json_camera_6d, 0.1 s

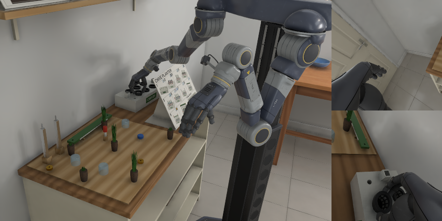R -167 -118 1869, -5 90 44, -96 8 -26, 43, tips 15 17 124, 24 76 126, 6 74 125, -10 43 56, -22 41 51. L 97 45 929, -5 89 45, 81 -23 54, 96, tips 15 12 123, 21 -106 124, 4 -106 125, -13 -107 122, -28 -104 102. Base. Camera 835, 5 -89 -45
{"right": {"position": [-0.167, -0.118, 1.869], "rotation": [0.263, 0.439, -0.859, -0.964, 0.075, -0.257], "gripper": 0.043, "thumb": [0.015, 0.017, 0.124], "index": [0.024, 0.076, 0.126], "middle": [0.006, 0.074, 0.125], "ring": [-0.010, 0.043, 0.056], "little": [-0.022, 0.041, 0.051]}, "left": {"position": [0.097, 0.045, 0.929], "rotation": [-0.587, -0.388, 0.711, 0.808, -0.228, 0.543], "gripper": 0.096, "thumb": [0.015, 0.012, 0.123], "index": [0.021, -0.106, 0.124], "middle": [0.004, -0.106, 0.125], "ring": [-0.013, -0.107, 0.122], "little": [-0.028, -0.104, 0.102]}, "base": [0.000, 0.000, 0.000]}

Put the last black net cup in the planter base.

{"right": {"position": [-0.168, -0.113, 1.872], "rotation": [0.263, 0.442, -0.858, -0.964, 0.074, -0.257], "gripper": 0.028, "thumb": [0.016, 0.025, 0.123], "index": [0.024, 0.071, 0.125], "middle": [0.006, 0.071, 0.125], "ring": [-0.010, 0.042, 0.056], "little": [-0.021, 0.041, 0.051]}, "left": {"position": [0.097, 0.046, 0.929], "rotation": [-0.587, -0.388, 0.710, 0.808, -0.227, 0.544], "gripper": 0.096, "thumb": [0.015, 0.012, 0.123], "index": [0.021, -0.106, 0.124], "middle": [0.004, -0.106, 0.125], "ring": [-0.013, -0.107, 0.122], "little": [-0.028, -0.104, 0.102]}, "base": [0.000, 0.000, 0.000]}
